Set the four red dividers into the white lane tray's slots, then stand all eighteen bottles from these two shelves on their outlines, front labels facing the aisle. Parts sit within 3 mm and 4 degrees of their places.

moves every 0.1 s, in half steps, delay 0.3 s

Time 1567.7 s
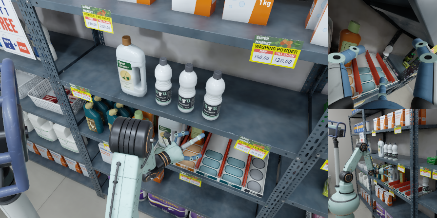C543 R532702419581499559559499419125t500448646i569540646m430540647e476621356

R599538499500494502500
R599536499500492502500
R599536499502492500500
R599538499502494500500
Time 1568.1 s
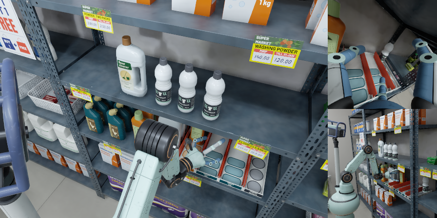C543 R554711419578499562562499422125t500448646i569540646m430540647e493628359

R599538501500494502500
R597536501500492502500
R595536500500492500500
R586532503498494500500
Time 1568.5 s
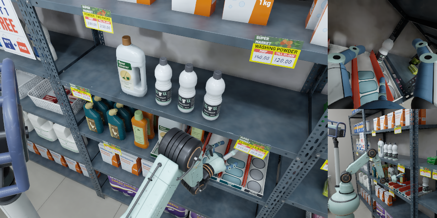C543 R576719418575499566566500425125t500448646i569540646m430540647e510638358

R580528507498496500500
R577526512500496500500
R577526516500494500500
R562518521
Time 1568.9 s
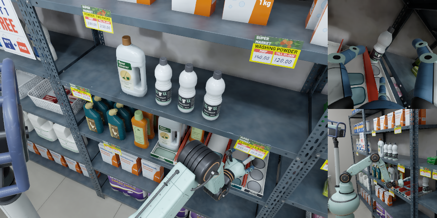C543 R597727418572500570570500428125t500448646i569540646m430540647e523648354

R542510521
R519502514
hold
hold
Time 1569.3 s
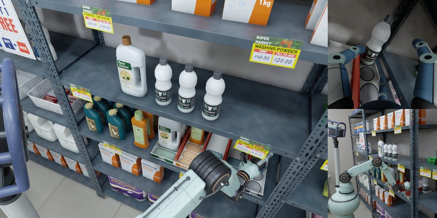C543 R613733421569500572572499431125t500448646i569540646m430540647e531659352

hold
Rt500486501i495497500m503498500
Rm504498500
Ri494497500m504497500
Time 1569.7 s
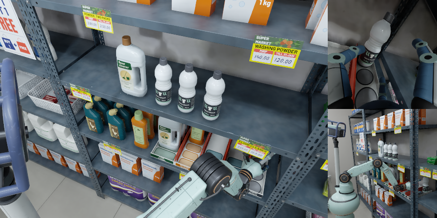C543 R616733423569500572572499431125t500448646i569540646m430540647e532661353

Ri493496500m505497500
Ri493496500m506497500
Rm506497500
Ri497498500m506497500
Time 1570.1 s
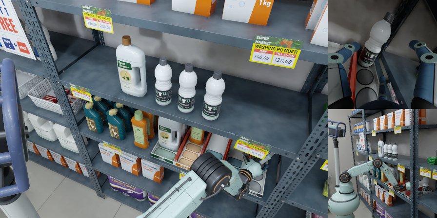C543 R616733423569500572572499431126t500435647i563537647m435538647e532661353

hold
hold
hold
hold
R508502517
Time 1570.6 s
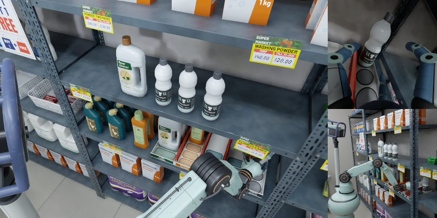C543 R616733423569500572572499431115t500434647i557533647m443533647e532661353

R518502534502500502500
R525502545502502502500
R531502550
R531502548
R531502544
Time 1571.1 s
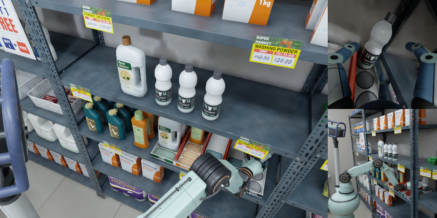C543 R618733427569500572572500431115t500434647i557533647m443533647e532663354

R532502538
R531500532
R527500527
R522500522
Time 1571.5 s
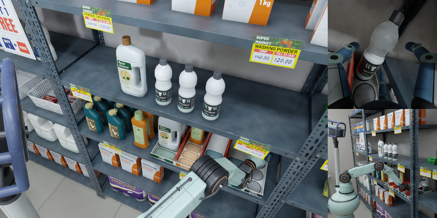C543 R625733437570500571571500430115t500434647i557533647m443533647e533671357

R511500511
R504500502
hold
R500500500
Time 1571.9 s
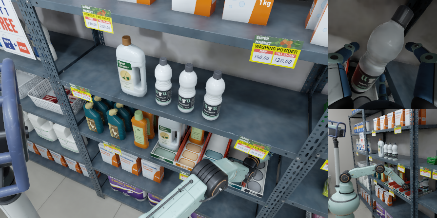C543 R631733443570500571571500430115t500434647i557533647m443533647e534678358

Rt500509500i492495500m508495500
Rt500530501i480489501m519489501
Rt500530500i481489500m518489500
Rt500523499m514492499
Rt500525495i489493498m515489497
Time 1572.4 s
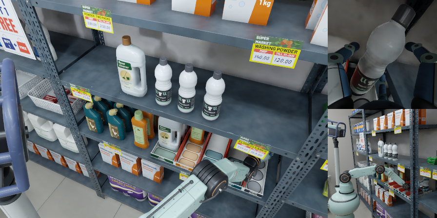C543 R631733444570500571571500430112t500436647i555532647m445532647e534679359

Rt500530493i487489497m516487497
Rt500531491i488489498m513487498
Rt500532490i490488499m511487499
Rt500532489i492487499m509486499
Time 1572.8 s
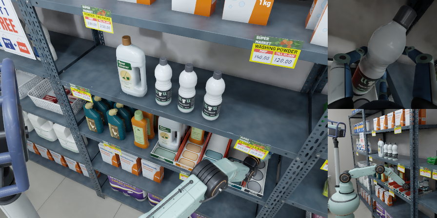C543 R631733444570500571571500430079t500456648i541527647m459527647e534679359

Ri493486499
hold
hold
R502494498
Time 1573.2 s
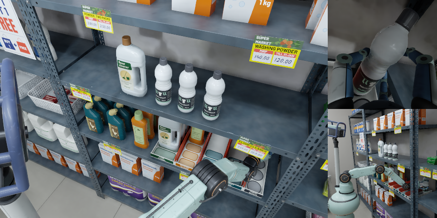C543 R631733444570500571571500430076t500462648i540530647m460529647e534679359

R502490498
R502488500500502500500
hold
hold
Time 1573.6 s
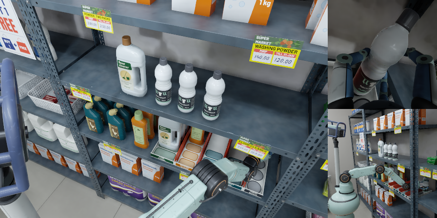C543 R631733444570500571571500430076t500462648i540530647m459530647e534679359

hold
hold
hold
hold
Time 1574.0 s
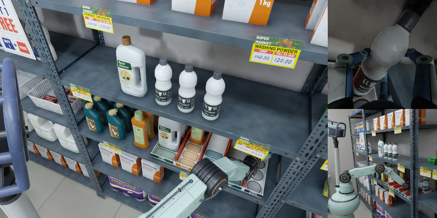C543 R631732444571500571571501429076t500463648i539532647m459530647e533678359

R494496501498496496500
R490494503499494492500
R488494503499496490500
R490496503499496492500
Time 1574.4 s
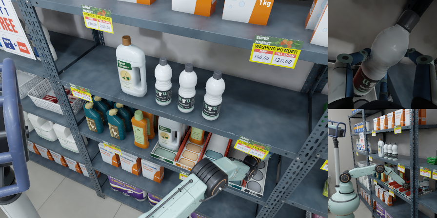C543 R631732444571500571571501429076t500463648i539532647m459530647e533677359

hold
hold
hold
hold
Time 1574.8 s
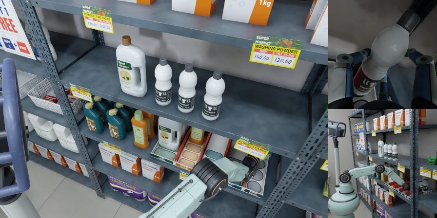C543 R629731445568497573573496432076t500463648i539532647m459530647e533678359

hold
hold
hold
hold
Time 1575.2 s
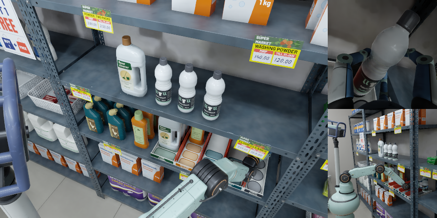C543 R629731445568497574573495432076t500463648i539532647m459530647e533678359

hold
R498496500
hold
hold
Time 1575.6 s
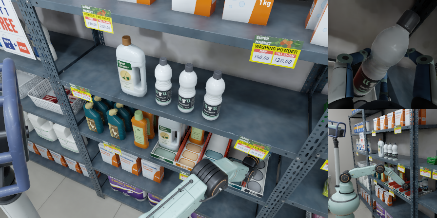C543 R629731445568497574573495432076t500463648i539532647m459530647e533678359

hold
R502500500500502500500
R504504500
R502506500
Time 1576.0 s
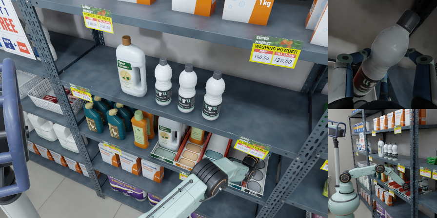C543 R629731445568497574573495432076t500463648i539532647m459530647e533678359

R500504498
hold
hold
R500498500
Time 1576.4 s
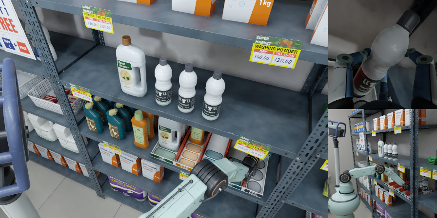C543 R629732445568497573573495432076t500463648i539532647m459530647e533679359

hold
Rt500489499i510506500m490506500
Rt500474499i513508500m487507500
Rt500471499i519510498m484509499
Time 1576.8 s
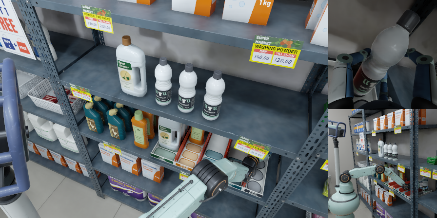C543 R629733445568497573573495432076t500463648i539532647m459530647e534679359

R498504498t500473496i516507498m487507498
R500506500t500497499i511502500m490503500
Rt500508500i507498501m492500500
Rt500513502i506498501m493499500
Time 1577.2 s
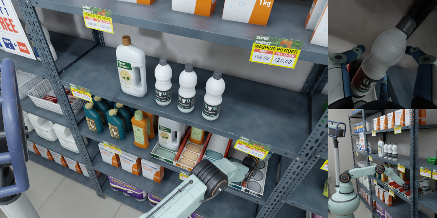C543 R629732445568496573573495432107t500442647i551538647m448536648e534679359

Ri506499500m494500500
Rt500504500
Rt500503500m498500500
Rt500503499
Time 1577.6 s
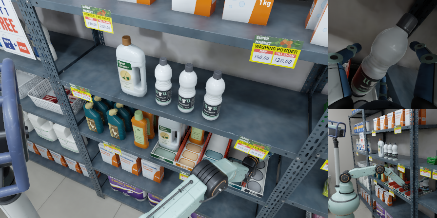C543 R629733445568497573573495432123t500440646i562540647m437539647e534680359

hold
hold
R498500500t500501500
R496500502
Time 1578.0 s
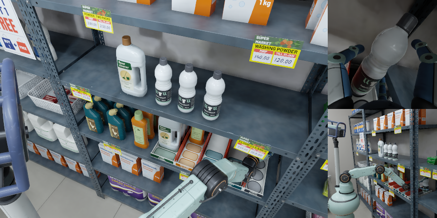C543 R629733445568497573573495432124t500446646i568540646m432539647e534680359

R494498503
hold
R496500502
R496500502
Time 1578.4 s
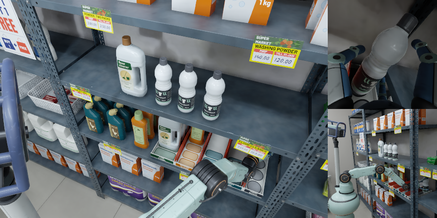C543 R629733445568497573573495432123t500448646i568540646m433539647e533679359

R496500502
R496498502
hold
hold
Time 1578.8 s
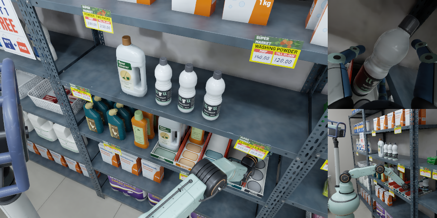C543 R628733445568497573573495432123t500448646i568540646m432539647e533679359

Rm500499500
hold
R502500500
R506500499
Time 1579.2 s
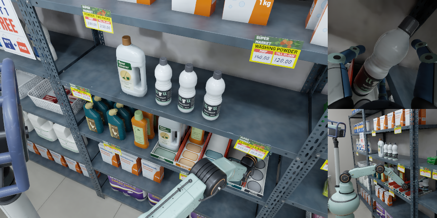C543 R627733446568497573573495432123t500448646i568540646m432539647e533678360

R508500497
R506500497
R504502498
hold
hold
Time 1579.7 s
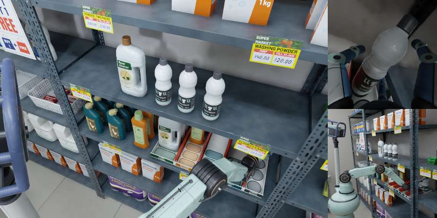C543 R629732445568497573573495432123t500448646i568540646m432539647e533679359

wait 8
R486500480
R468500462
R455496453500502500500
R443494453
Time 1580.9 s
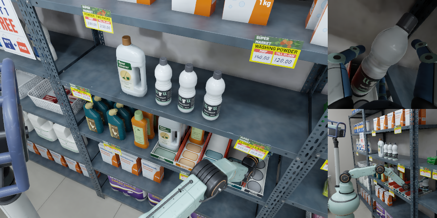C543 R629733445568497573573495432123t500448646i568540646m432539647e533679359

R428486462500502500500
R417478469500504498500
R412474476500504498500
R411472484500504500500
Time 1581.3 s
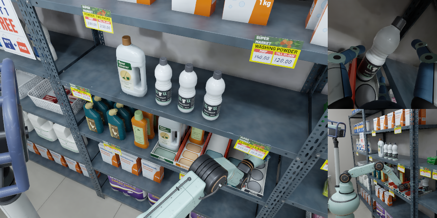C543 R619732436569497572572495431123t500448646i568540646m432539647e531668357

R409468488500506500500
R403466487502506500500
R401466489502506500500
R399464489500506500500
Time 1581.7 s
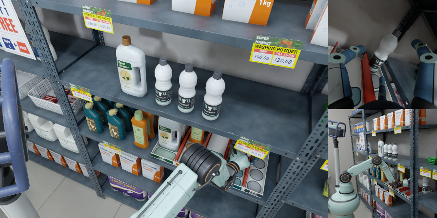C543 R603728430571497571571495429123t500448646i568540646m432539647e523654359

R399464489500506500500
R399464489500506500500
R401466489500506500500
R401464489502506500500
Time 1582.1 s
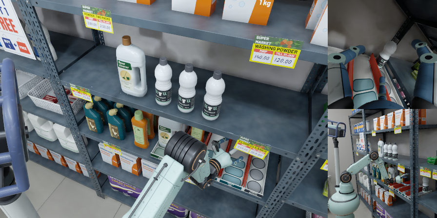C543 R579720427574497567567496426123t500448646i568540646m432539647e510642361

R399464489502506502500
R399464489502506502500
R398464491500506500500
R398464491500506500500
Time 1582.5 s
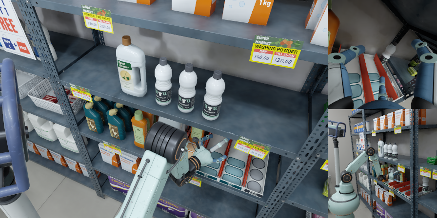C543 R557712425577497564564496423123t500448646i568540646m432539647e496632362

R403462489502506500500
R407462490502506500500
R414460493
R422458495500504502500
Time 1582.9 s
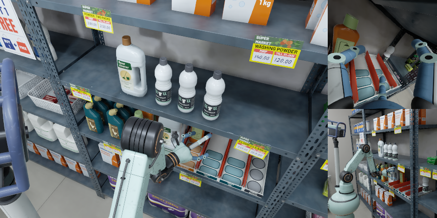C543 R535705422580498561561497420123t500448646i568540646m432539647e479624359

R422448495
R420440495500500500500
R422436492500498500500
R429434488502496500500
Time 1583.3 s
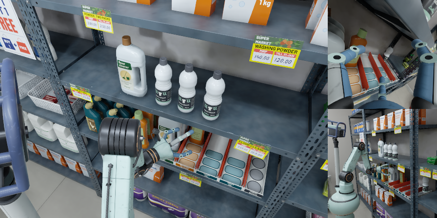C543 R516696420582498558558498418123t500448646i568540646m432539647e466617352

R443434490502494500500
R452434495500494500500
R458426499500492500500
R457414503500490500500
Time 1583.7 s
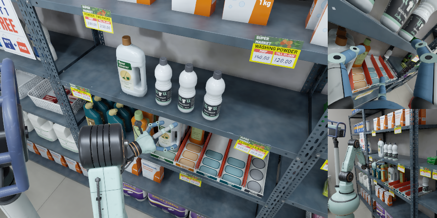C543 R499682418581498559559499419123t500448646i568540646m432539647e459609339

R459408506500490500500
R463404510500488500500
R470408519500488500500
R477416524502490500500
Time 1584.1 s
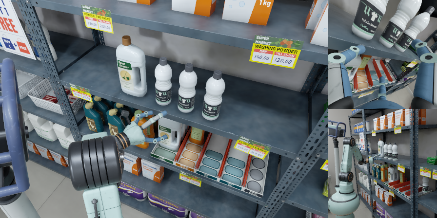C543 R489665418577498564563499423123t500448646i568540646m432539647e460603323

R489436525502492502500
R497460524502494502500
R502482514
R501494506
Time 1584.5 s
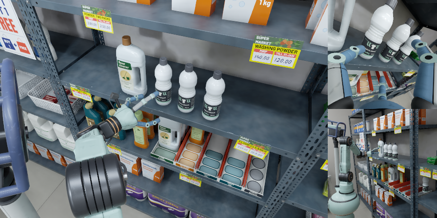C543 R482645421572498569569499428123t500448646i568540646m432539647e464601310

hold
hold
Rt500486501i494496500m506497500
hold
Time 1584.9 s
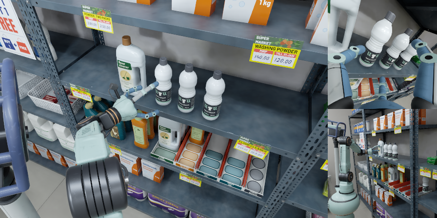C543 R482639425570499571571500430123t500448646i568540646m432539647e465601309

Rt500489500i494496500m506497500
Ri494496500m507497500
Ri495497500m505497500
hold
hold
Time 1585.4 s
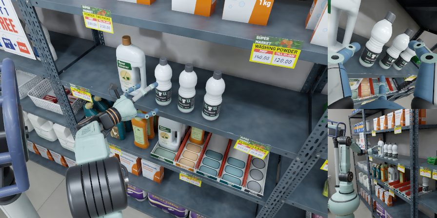C543 R482639425570499571571500430122t500436647i562536647m437536647e465601309

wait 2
R510500515500500502500
R523500531
R530500541500498500500
R533498546500498500500
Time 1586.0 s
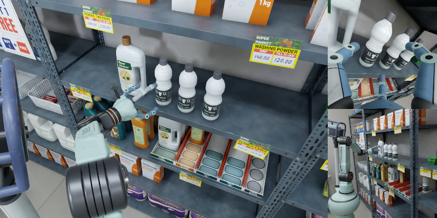C543 R482639425570499571571500430115t500435646i557533647m443533647e465601309

R535498544
R534500540
R532500536
R531500532
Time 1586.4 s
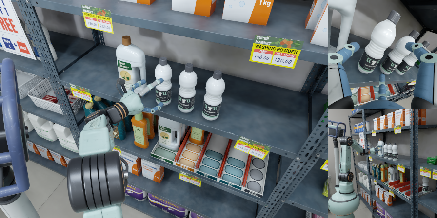C543 R488639433570499571571501430115t500435646i557533647m443533647e464601314

R527500527500498500500
R522500522
R513500513
hold
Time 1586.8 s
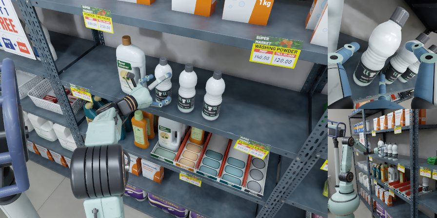C543 R495639441570499571571501430115t500435646i557533647m443533647e464602320

hold
hold
Rt500508500i492495500m509495500
Rt500530501i480489501m520489501
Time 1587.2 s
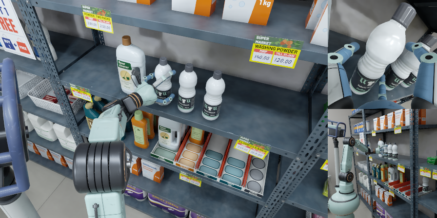C543 R498639445569499572572501431115t500435646i557533647m443533647e464603322

Rt500530500i481489500m519489500
Rt500523500i486492500m514492500
Rt500525495i489493499m513490498
Rt500530493i487489497m514488497
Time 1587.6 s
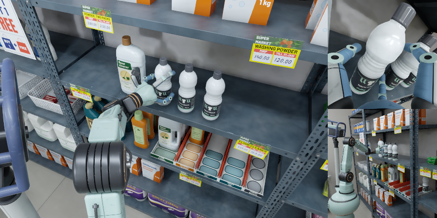C543 R498639444569499572572501431097t500445647i550529647m450528647e464603322

Rt500531492
Rt500532490i489487498m511488498
Rt500532489i490487498m509488498
Rt500532489i491486499m508487499
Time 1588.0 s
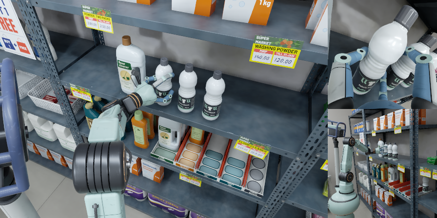C543 R498639444569499572572501431078t500458648i541528647m459528647e464603322

hold
hold
R500498500
R500494500
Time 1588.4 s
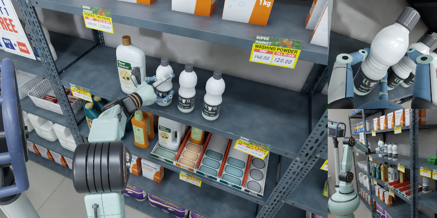C543 R498639444569499572572501431076t500462648i540530647m460530647e464603322

R498488500498500498500
R496480500498500496500
R494472499501500494500
R494470499
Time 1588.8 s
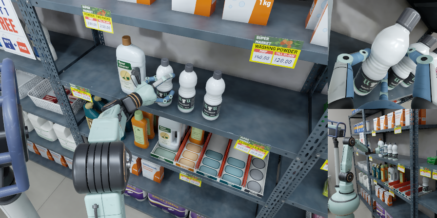C543 R498639444569500572572501431076t500464648i540531647m460531647e464603321

R496480500500500498500
R500492500
hold
hold
